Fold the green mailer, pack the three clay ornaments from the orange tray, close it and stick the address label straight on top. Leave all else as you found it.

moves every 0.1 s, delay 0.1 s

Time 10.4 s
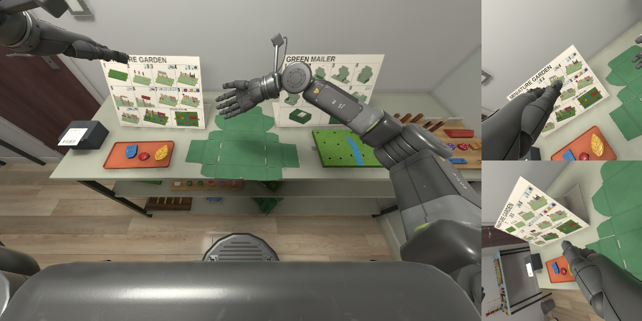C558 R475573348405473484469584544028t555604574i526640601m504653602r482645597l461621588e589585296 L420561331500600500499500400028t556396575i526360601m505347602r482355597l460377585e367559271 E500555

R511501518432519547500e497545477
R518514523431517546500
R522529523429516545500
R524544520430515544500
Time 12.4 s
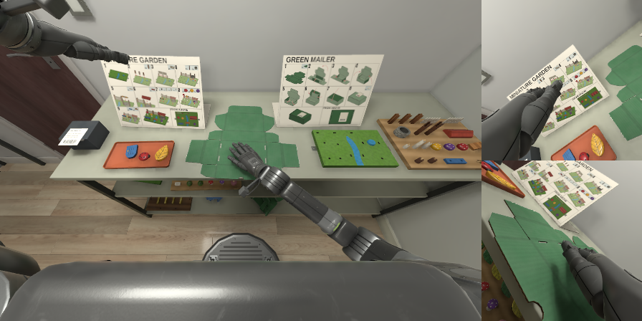C558 R497656335481593531452464580028t555604574i526640601m504653602r482645597l461622587e580628253 L420561331500600500499500400028t556396575i526360601m505347602r482355597l460377585e367559272 E500555

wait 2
R502499500
hold
Rl500500499
hold
R501499500
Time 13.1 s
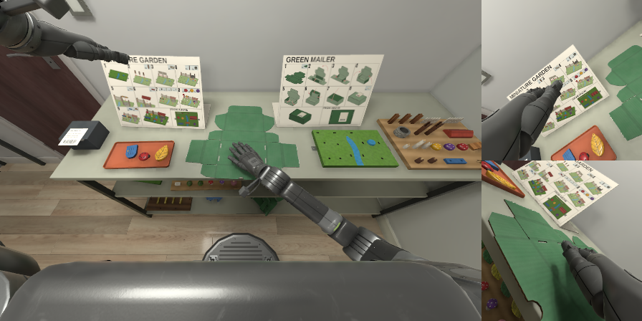C558 R498656335481593531452464580028t555604574i526640601m504653602r482645597l461621588e580628253 L420561331500600500499500400028t556396575i526360601m505347602r482355597l460377585e367559272 E500555

Rl500500499
L502500501500501500500
Rl499503497 L505503503500503500500
Rl499504495 L508507505500505500500e503506504
Rl499504495 L511511508500507500500e505512507
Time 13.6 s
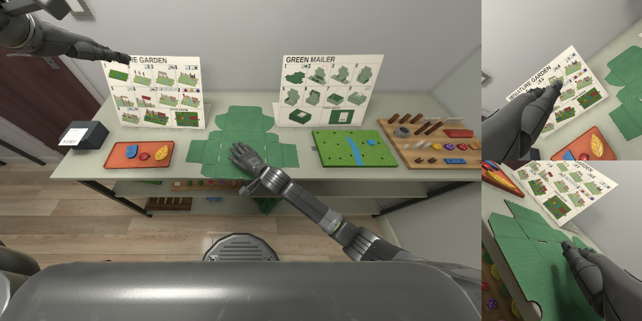C558 R498656335482593531452464580028t555604574i526641601m504653602r482645597l461620589e580628253 L421562332500600500496500400028t556396575i526360601m505347602r482355597l460377585e368561273 E500555

L514514511500510499500e506516508
L517519513500513499500e507519508
L519523514501514498500e508523507
L521527514502515498500e510528507
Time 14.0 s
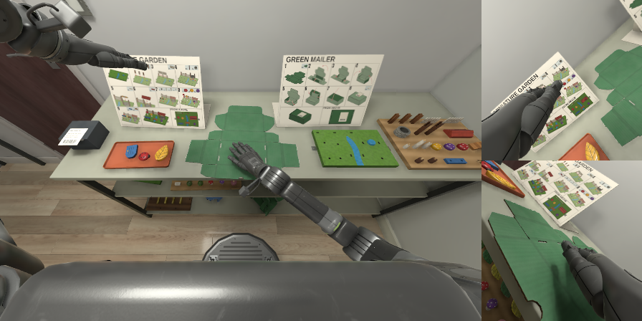C558 R498656335482593531452464580028t555604574i526641601m504653602r482645597l461621588e580628253 L427569337501600500480500402028t556396575i526360601m505347602r482355597l460377585e371568276 E500555

L523531514502516497500e511531505
L524535515503517496500e514537503
L523538514504516495500e515540499
L523542512504515494500e516543495
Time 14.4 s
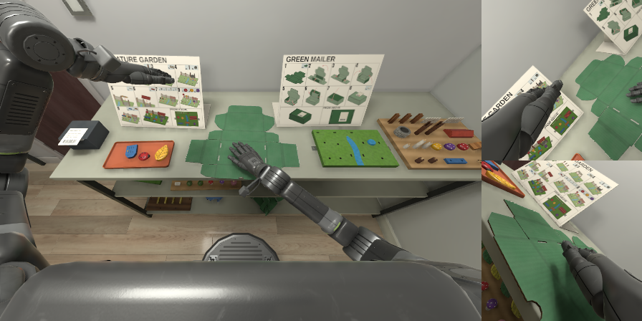C558 R498655335482593531452464580028t555604574i526641601m504653602r482645597l461621588e580628253 L436583343507600502457505410028t556396575i526360601m505347602r482355597l460377585e376583277 E500555

L521543510505514494500e517543490
L519546508506512494500e518544485
L516549506507510494500e519544479
L512550503507508495500e519543475
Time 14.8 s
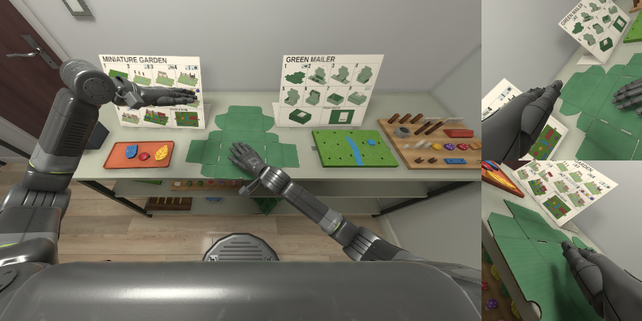C558 R498656335481593531452464580028t555604574i526641601m504653602r482645597l461621588e580628253 L445602347517598507442516420028t556396575i526360601m505347602r482355597l460377585e384602271 E500555

L508549500507505496500e519539471
L505551497507503496500e520537467
L501549495506501497500e519532466
L498548492505500499500e518528465
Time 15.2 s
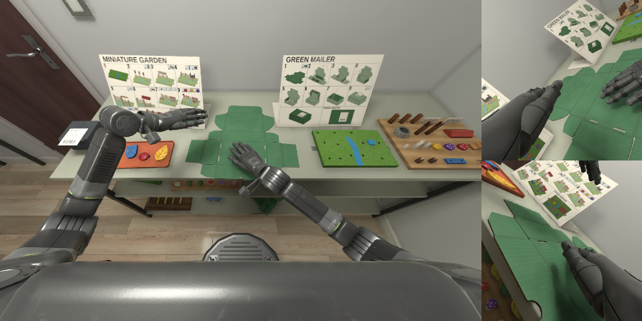C558 R497656335481593531452464580028t555604574i526641600m504653602r482645597l461621588e580628253 L448624348524596515438527427028t556396575i526360601m505347602r482355597l460377585e392618258 E500555

L497545489505499500500e517523465
L495542488504498501500e516519467
L494538487503498501500e514515469
L493533488503498502500e512511473
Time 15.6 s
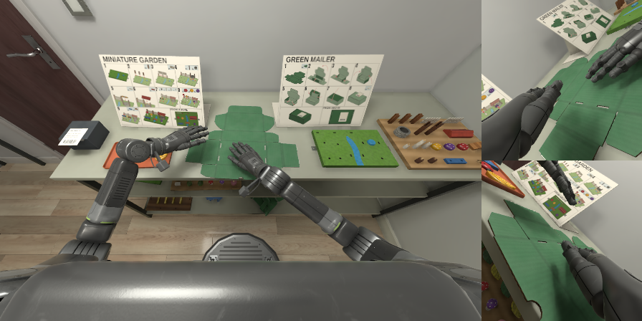C558 R497656335481593531452464580028t555604574i526641600m504653602r482645597l461621588e580628253 L445643343524595522439532427028t556396575i526360601m505347602r482355597l460377585e399626244 E500555

L494526489502498502500e510508478
L496520490501498502500e508506483
L497513493e505504488
L499506497500499501500
